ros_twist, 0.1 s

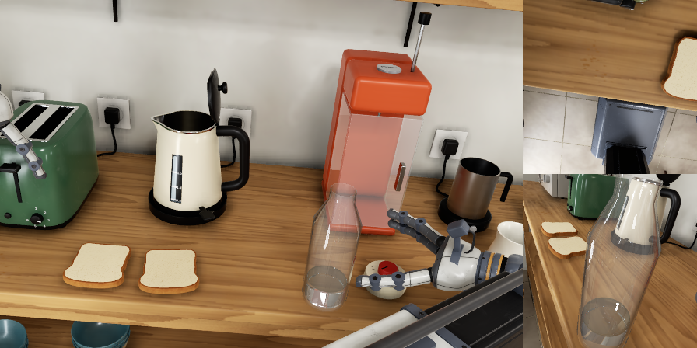R 529 -426 163, 49 85 -20, 86 -45 22, 126, tips 0 -75 146, 12 74 147, -12 74 147. L 604 230 206, 0 0 -100, 11 -99 0, 126, tips 0 75 145, 12 -74 147, -12 -74 147. Camera -125 -208 651, 87 -2 -49, 3 -100 8

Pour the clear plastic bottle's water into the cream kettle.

right_twist: {linear: {x: 0.004, y: 0.014, z: -0.038}, angular: {x: 0.50, y: 0.29, z: -0.35}}
right_gripper: {position: 0.126}
right_thumb: {thumb_x: 0.000, thumb_y: 0.000, thumb_z: 0.000}
right_index: {index_x: 0.000, index_y: 0.000, index_z: 0.000}
right_middle: {middle_x: 0.000, middle_y: 0.000, middle_z: 0.000}
left_twist: {linear: {x: 0.000, y: 0.000, z: 0.000}, angular: {x: 0.00, y: 0.00, z: 0.00}}
left_gripper: {position: 0.126}
left_thumb: {thumb_x: 0.000, thumb_y: 0.000, thumb_z: 0.000}
left_index: {index_x: 0.000, index_y: 0.000, index_z: 0.000}
left_middle: {middle_x: 0.000, middle_y: 0.000, middle_z: 0.000}
